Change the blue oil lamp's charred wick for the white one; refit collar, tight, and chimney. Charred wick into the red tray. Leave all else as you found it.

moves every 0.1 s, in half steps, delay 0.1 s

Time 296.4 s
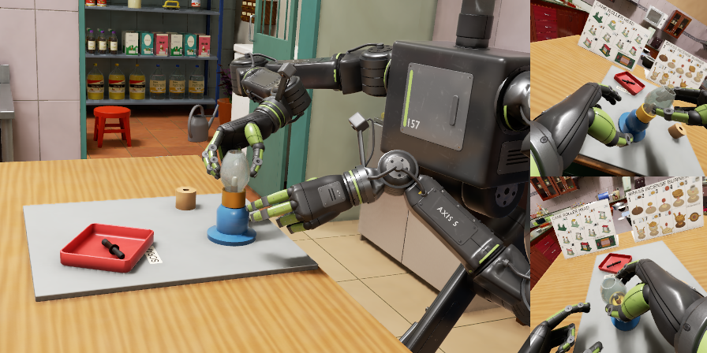C517 R491579525504563423400499494047t517514624i524577625m506576625r490543555l478542551e492552636 L508592512432550554562500579071t515496624i523410626m506410626r490460566l479461560e614606473

Rt500498500i500502500m500502500
Rt500496500i500504500m500504500
Rt500491500i500511500m500512500r500499502l500499501
Rt499489500i500513500m500514500r501496504l501497503
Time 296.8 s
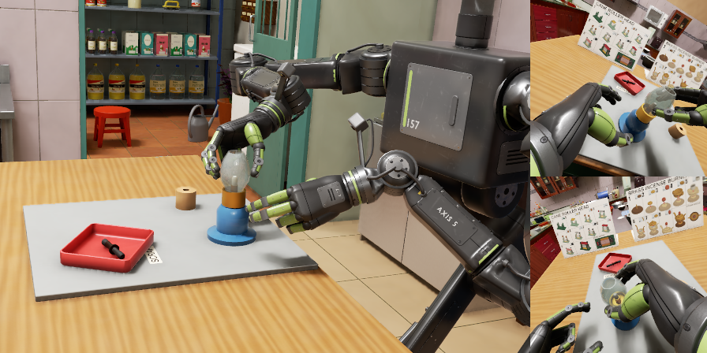C517 R491579525504564423400500494058t517509624i524582625m506582625r490543556l478542551e492552636 L508592512432550554562500579071t515496624i523410626m506410626r490460566l479461560e614606473

Rt499493500i499509500m500510500r500499505l500499504
R503496503t498498500m500504500r500499503l501499503
R500492517r500501505l500501504
R496486533l501499504
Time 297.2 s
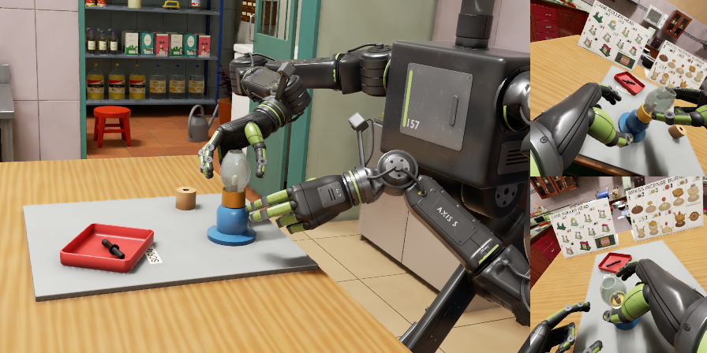C517 R491578527505564423400500494074t515502624i523591625m506591625r490541561l478540556e493552638 L508592512432550554562500579071t515496624i523410626m506410626r490460566l479461560e614606473

R490480545l501499504
R483478551r500500502
R472474553
R462470552r500499501
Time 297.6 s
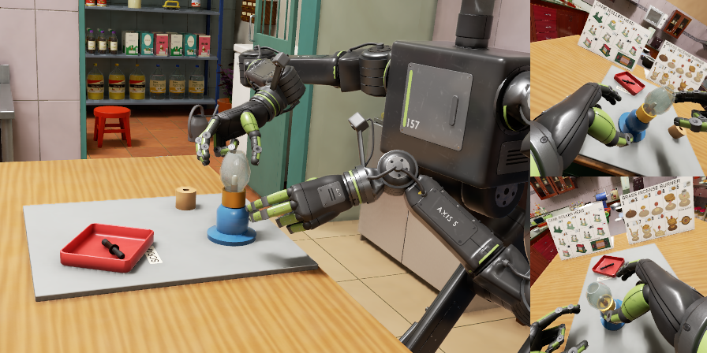C517 R486573539504564423400500494074t515502624i523591625m506591625r490541565l479539559e499548651 L508592512432550554562500579071t515496624i523410626m506410626r490460566l479461560e614606473

R457470548r500499501
R459470542
R469476533
R479484522
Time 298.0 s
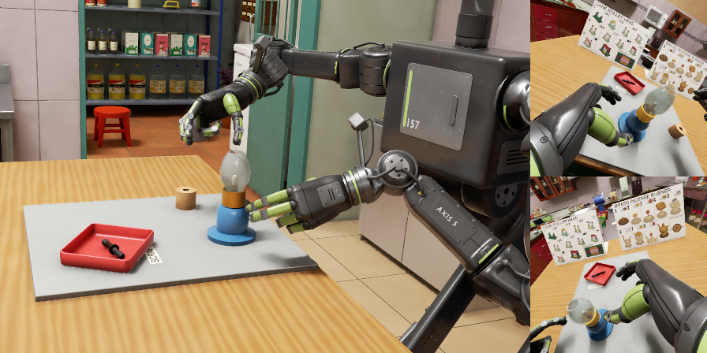C517 R478568547505564423400500494074t515502624i523591625m506591625r490540566l479539560e506544661 L508592512432550554562500579071t515496624i523410626m506410626r490460566l479461560e614606473

R490490511
hold
hold
hold
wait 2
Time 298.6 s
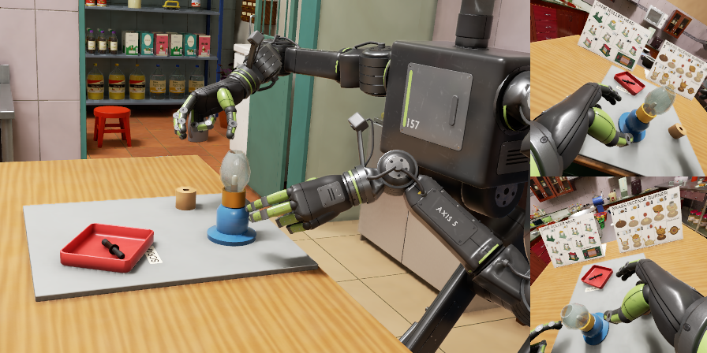C517 R476567548504564423400500494074t515502624i523591625m506591625r490540566l479539560e507543663 L508592512432550554562500579071t515496624i523410626m506410626r490460566l479461560e614606473

R505498498
hold
hold
hold
hold
